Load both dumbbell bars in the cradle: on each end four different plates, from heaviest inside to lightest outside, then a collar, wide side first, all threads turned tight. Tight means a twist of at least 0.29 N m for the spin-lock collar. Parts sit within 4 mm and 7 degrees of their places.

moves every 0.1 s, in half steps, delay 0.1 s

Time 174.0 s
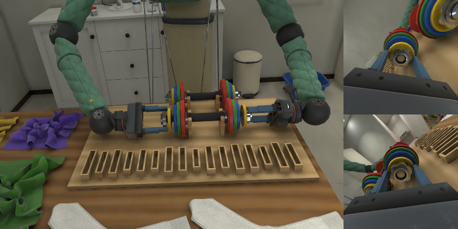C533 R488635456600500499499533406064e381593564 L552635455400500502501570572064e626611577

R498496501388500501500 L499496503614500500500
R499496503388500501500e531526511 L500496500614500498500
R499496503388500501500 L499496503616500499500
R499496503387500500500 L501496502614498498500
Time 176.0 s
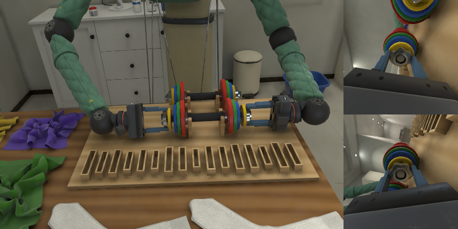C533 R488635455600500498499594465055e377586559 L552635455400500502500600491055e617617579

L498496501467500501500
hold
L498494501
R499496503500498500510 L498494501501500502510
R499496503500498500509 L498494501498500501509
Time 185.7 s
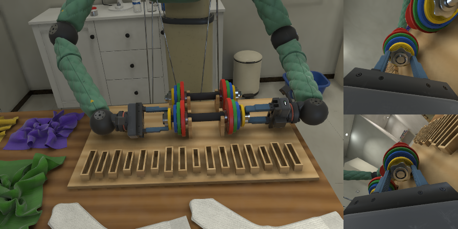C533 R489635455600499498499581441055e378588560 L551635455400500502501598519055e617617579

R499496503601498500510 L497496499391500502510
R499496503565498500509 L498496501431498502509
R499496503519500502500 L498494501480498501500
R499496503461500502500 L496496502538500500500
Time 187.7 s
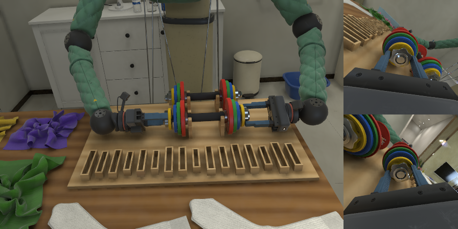C533 R489635455600500498499436423055e388602570 L550635455400500502502471596055e636604573

R499496503612500499500 L496496502382500502500
R499496503612500499500 L498496501385500503500
R499496503612500499500 L498496501385500503500e445534502
R499496503612500499500 L498496501382500502500
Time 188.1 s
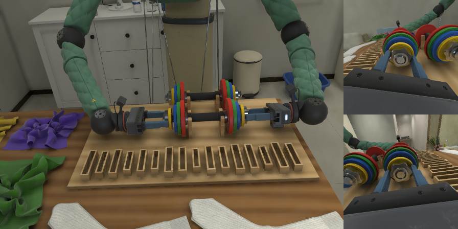C533 R489635455600500498498512401055e383596566 L550635455400500502502551586055e626611577

R499496503612500499500e487464466 L498496501382500502500
R499496503610500500500 L498496501385500503500
R499496503612500499500 L498496501384500501500
R499496503612500499500 L498496501382500502500
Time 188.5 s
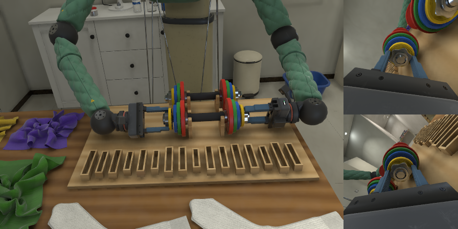C533 R489635455600500498499580440055e378589561 L550635455400500502501598520055e616617579

R499496503605500498500e493464465 L498496501391500502500
R499496503567500499500 L498496501429500503500
R499496503527498500500 L498496501471500501500
hold
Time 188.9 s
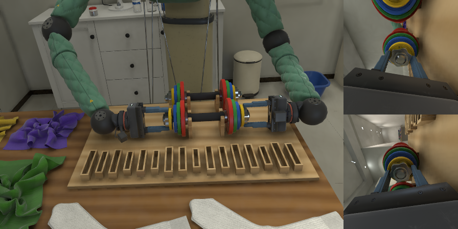C533 R489635455600500498500599485055e376583557 L550635455400500502500595469055e611620580

hold
R499496503500500500510 L498494501498500501510
R499496503495500498509 L498494501505500502509
R499496503457500500500 L498494501543500500500
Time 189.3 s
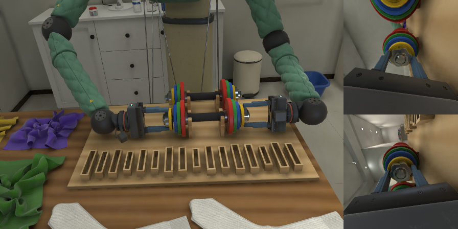C533 R489635455600500498500599485065e376583557 L550635455400500502500595470059e610620580

R499498503415500501500 L498496501586500501500
R499496503393500501500 L499498503610500500500e541478483
R499498503386500502500 L500498504616500499500
R499496503388500501500 L501496502614500500500
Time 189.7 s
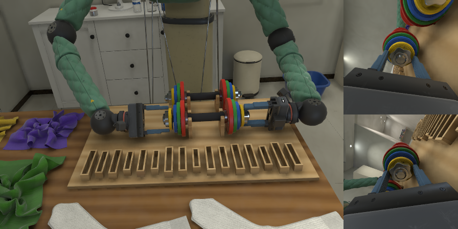C533 R489635455600500498499566425064e379590562 L550635455400500502501592540064e619616578

R499496503390500500500e532530515 L499496503614500498500
R499498503388500501500 L499496503616500499500
R497498504388500501500 L499496503614500498500
R499498503390500500500 L499496503614500498500
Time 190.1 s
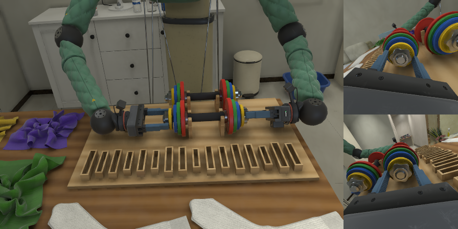C533 R489635455600500498498491400064e384597567 L550635455400500502502533595064e628610576

R499496503390500500500e534528509 L501494502612500499500e543464471
R499496503387500500500 L499496503614498500500
R498496501396500499479 L498498501607498499479
R499498503430500500500 L499496503572500499500
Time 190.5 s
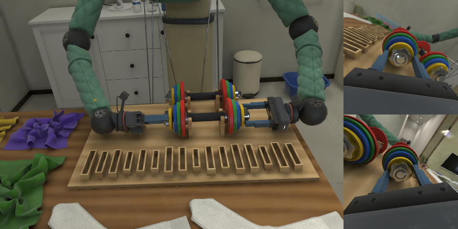C533 R489635455600500498499423436061e390603571 L550635455400500501501454589064e638602572

R499496503480500501500 L501496502520500499500
R499496503540500500500 L499496503459500499500
R499496503585500499500e484476474 L499496503412500500500
R499496503607500499500 L499496503388500501500
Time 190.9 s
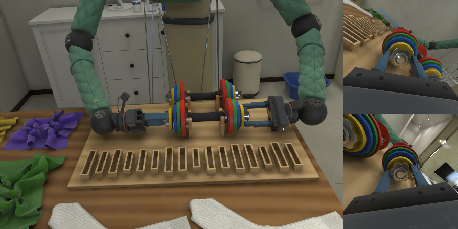C533 R489635455600500498499437422055e388602570 L550635454400500502502472596055e636604573

R499496503610500500500 L498496501386500500500
R499496503610500500500 L498496501386500502500e445534503
R499496503610500500500 L498496501386500502500
R499496503610500500500 L498496501385500503500
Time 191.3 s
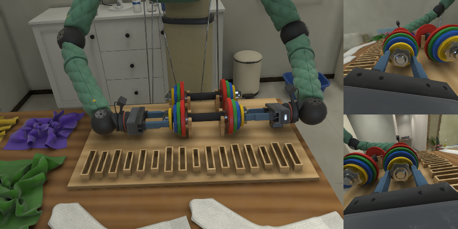C533 R489635455600500498498513401055e383596566 L550635455400500502502552586055e626611577

R501496502610500500500e486464464 L498496501384500501500
R501496502612500499500 L498496501384500501500
R501496502612500499500 L498496501384500501500
R501496502612500499500 L498496501384500501500
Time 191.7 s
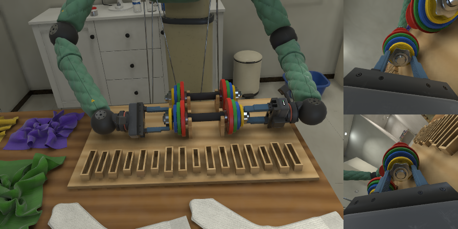C533 R489635455600500498499580440055e379589561 L549635455400500502501598519055e616618579

R499496503605500498510e494464463 L498496501393500501510
R499496503567500499509 L498496501431500502509
R499496503518498500500 L498496501480500501500
R499496503460498500500 L499496503538500500500
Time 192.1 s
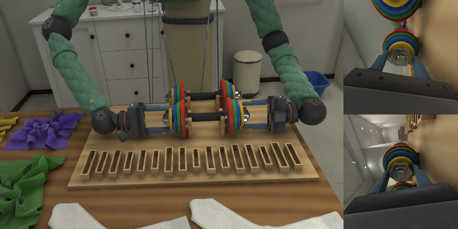C533 R490635455600500498500599485064e376583557 L550635454400500502499595470064e610620580

R499496503414500499500 L499494503587500498500e534482483
R499496503393500501500 L499496503609500498500
R500498504388500501500 L499496503614500500500
R499498503387500500500 L499498503616500499500
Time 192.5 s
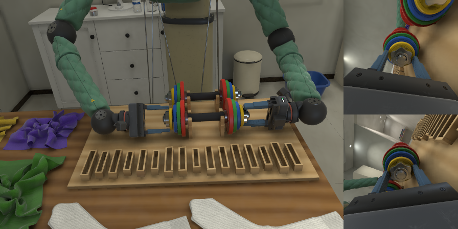C533 R490635455600500498499573432064e378588560 L549635455400500502501596529064e616618579

R499498503389500499500e533534517 L499496503614500500500
R498498501388500501500 L499496503616500499500e546470476
R497496504388500501500 L499496503614500500500
R499496503387500500500 L500496500614500498500
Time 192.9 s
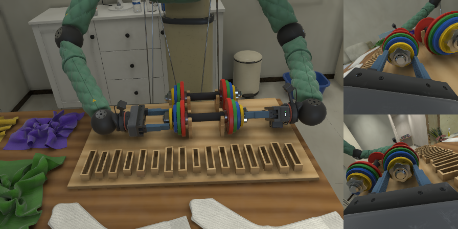C533 R489635455600500499499493400064e384597566 L549635454400500502502534594064e628610576

R499496503387500500500 L499496503616500499500
R499496503388500501500 L499496503616500499500
R499498503395502502479e531520509 L499498503607500499479
R499498503430500500500 L499496503569500498500
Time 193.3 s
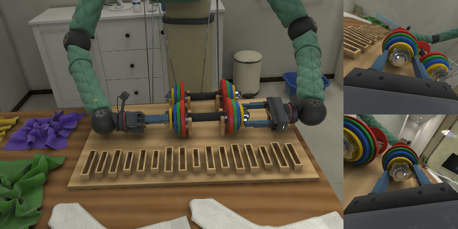C533 R489635455600500499499430429064e389602570 L549635455400500502502462592064e635605573

R498496501479500499500 L499496503520500499500
R498496501540500500500 L497498504460500500500
R498496501585500499500 L497498504412500500500e461530507
R499496503607500499500 L497498504388500501500
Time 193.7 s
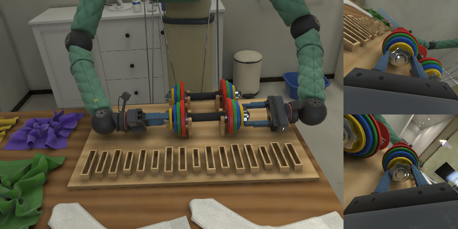C533 R490635455600500498499436423055e389602570 L549635455400500502502471596055e635605573

R499496503614500498500 L496498502381500501500
R499496503612500499500e482468469 L496498502386500500500
R499496503612500499500 L496498502384500501500
R499496503612500499500 L496498502384500501500
